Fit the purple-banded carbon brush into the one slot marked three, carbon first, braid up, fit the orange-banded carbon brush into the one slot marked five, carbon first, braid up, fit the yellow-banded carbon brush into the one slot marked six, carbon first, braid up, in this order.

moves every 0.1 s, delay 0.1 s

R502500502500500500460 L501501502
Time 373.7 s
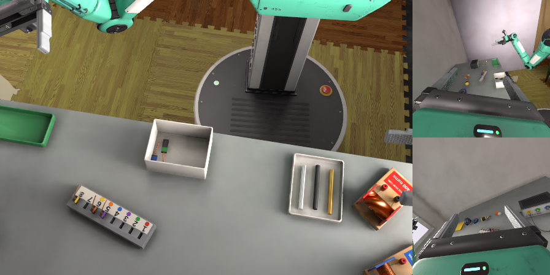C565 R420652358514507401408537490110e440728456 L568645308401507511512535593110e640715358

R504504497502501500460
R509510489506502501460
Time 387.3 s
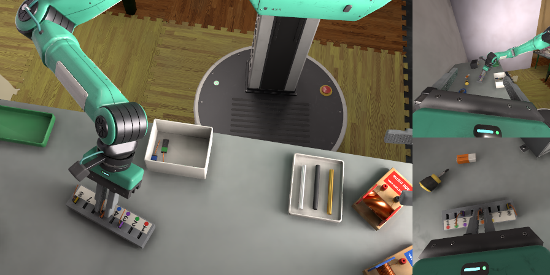C565 R448719312473583451412500548011e412693419 L568645308401507511513535593110e640715358

hold
R501495501
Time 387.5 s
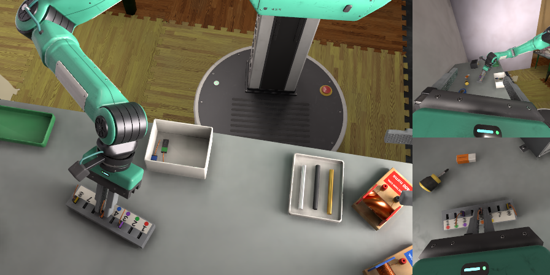C565 R448719312473583451412500548011e412693418 L568645308401507511513535593110e640715358

R500488501
R500478502
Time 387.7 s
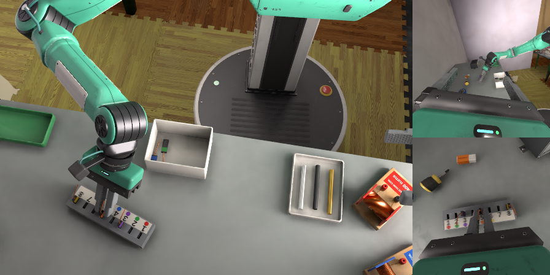C565 R448717312473583451412500548011e412693418 L568645308401507511513535593110e640715358

R498471503
R489470507
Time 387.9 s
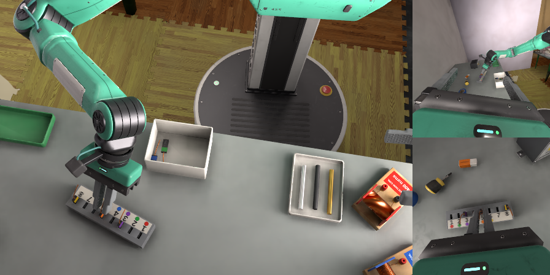C565 R447710313473583451412500548011e412690417 L568645308401507511513535593110e640715358

R479476512
R470487517
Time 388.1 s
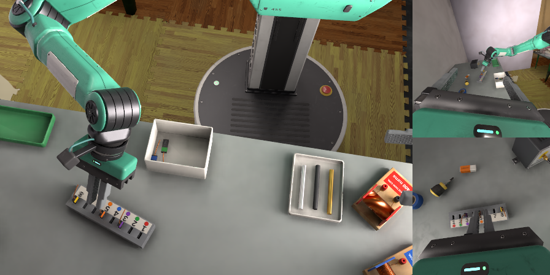C565 R445706314473583451412500548011e411689417 L568645308401507511513535593110e640715358

R466498519
R474507515
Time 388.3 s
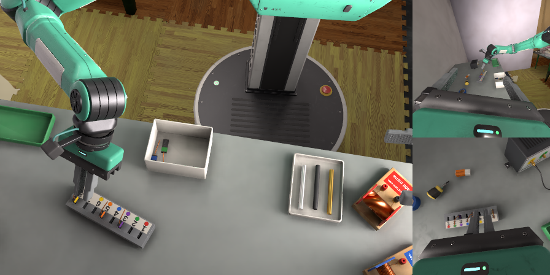C565 R437704318473583451412500548011e405681427 L568645308401507511513535593110e640715358

R486512509
R496510504
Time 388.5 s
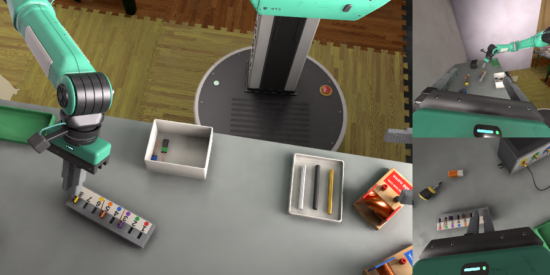C565 R434705320473583451412500548011e404678429 L568645308401507511513535593110e640715358

hold
R500501502500500500500
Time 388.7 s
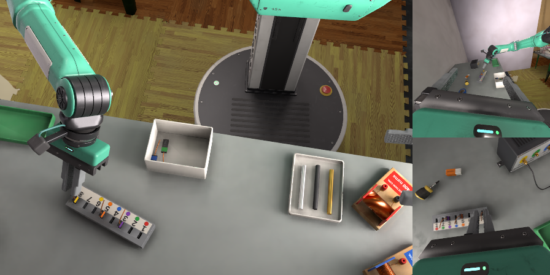C565 R433707320473583451412500548011e404678431 L568645308401507511513535593110e640715358

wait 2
R500510502
R500523502
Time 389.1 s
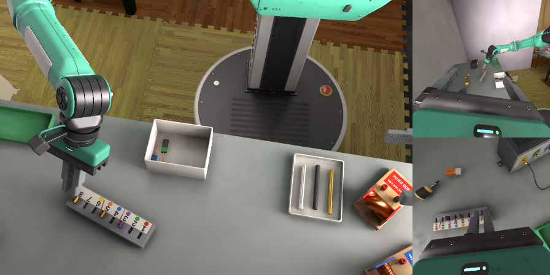C565 R433708320473583451412500548011e404678431 L568645308401507511513535593110e640715358

R500526503
R500519503
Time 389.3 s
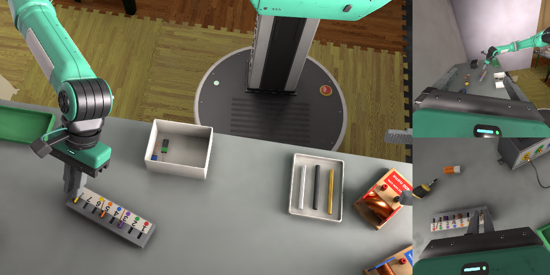C565 R433713320473583451412500548011e404680432 L568645308401507511513535593110e640715358

R500512502
R500508502
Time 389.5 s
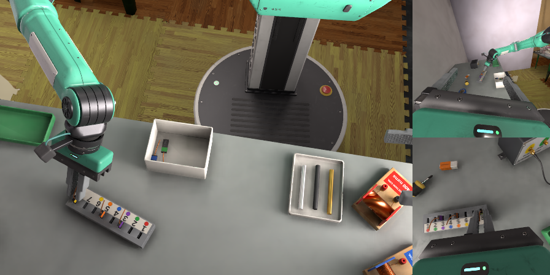C565 R433717320473583451412500548011e405680432 L568645308401507511513535593110e640715358

R500504502
R499502502
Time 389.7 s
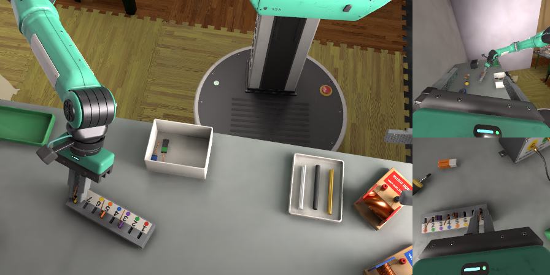C565 R433718320473583451412500548011e405681432 L568645308401507511513535593110e640715358

hold
hold
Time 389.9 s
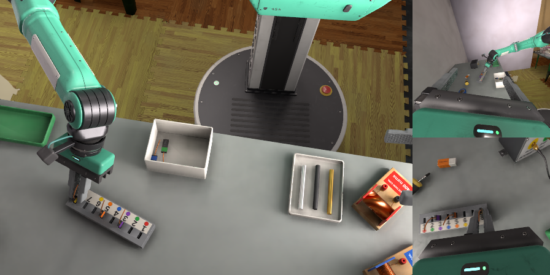C565 R433718320473583451412500548011e405681433 L568645308401507511513535593110e640715358

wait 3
R499499503
hold
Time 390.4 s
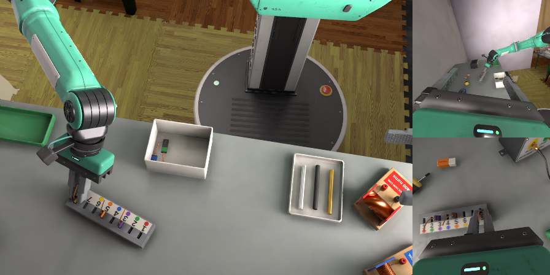C565 R433718320473583451412500548011e405681433 L568645308401507511513535593110e640715358

hold
hold
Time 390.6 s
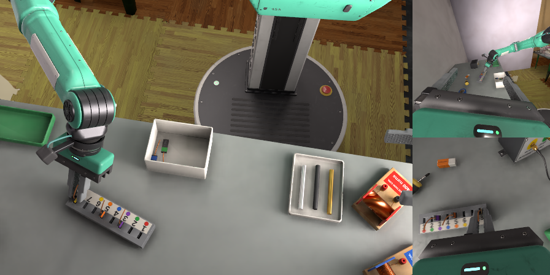C565 R433718320473583451412500548011e405680433 L568645308401507511513535593110e640715358

R500500502500500500489
hold
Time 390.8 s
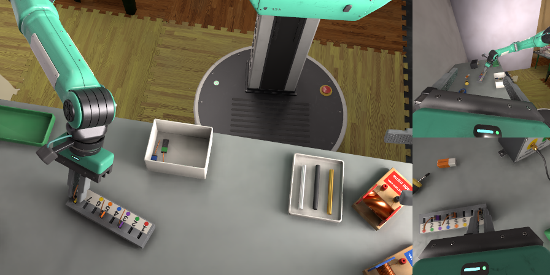C565 R433718320473583451412500548011e405680433 L568645308401507511513535593110e640715358

hold
hold
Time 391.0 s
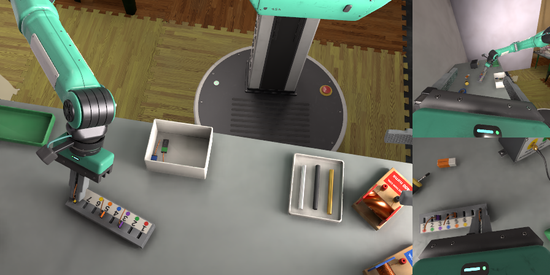C565 R433718320473583451412500548004e405680433 L568645308401507511513535593110e640715358

R500499502
R500495502
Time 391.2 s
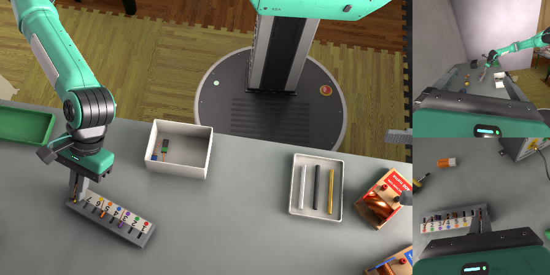C565 R433718320473583451412500548004e405680433 L568645308401507511513535593110e640715358

R500490502
R499486502
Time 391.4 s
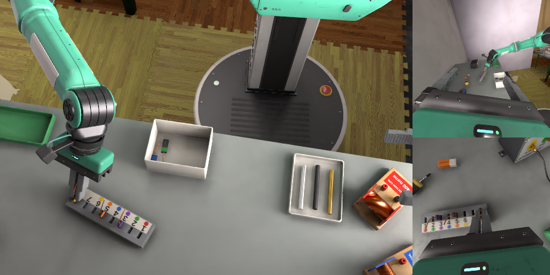C565 R433717320473583451412500548004e405680433 L568645308401507511513535593110e640715358

R502485500
R510488496
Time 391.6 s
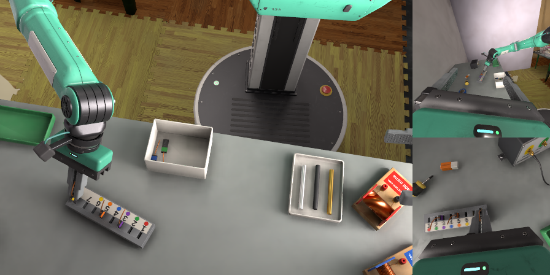C565 R433714320473583451412500548004e404679432 L568645308401507511513535593110e640715358

R518493492
R522498490
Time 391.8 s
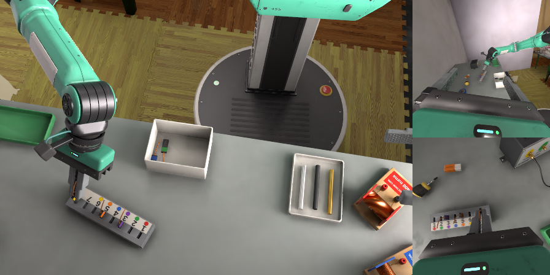C565 R436712319473583451412500548004e405681430 L568645308401507511513535593110e640715358

R520502491
R513505495
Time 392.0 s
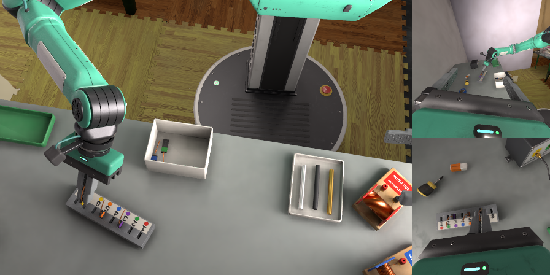C565 R440711316473583451412500548004e407685425 L568645308401507511513535593110e640715358

R507507499
hold
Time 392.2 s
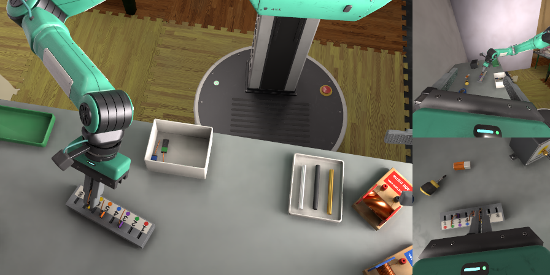C565 R443713315473583451412500548004e409688422 L568645308401507511513535593110e640715358

hold
hold
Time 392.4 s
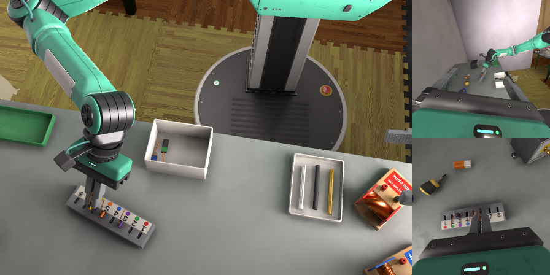C565 R443713315473583451412500548004e409688422 L568645308401507511513535593110e640715358

R500502502
R500503502
R499505502
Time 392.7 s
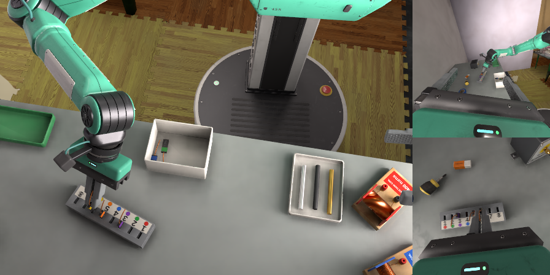C565 R443714315473583451412500548004e409689422 L568645308401507511513535593110e640715358

R500506502
R500508502
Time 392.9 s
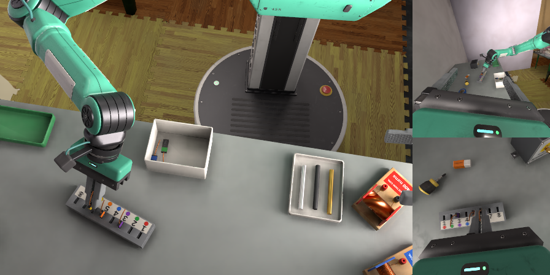C565 R443714315473583451412500548004e409689422 L568645308401507511513535593110e640715358

R500509502
R500508501
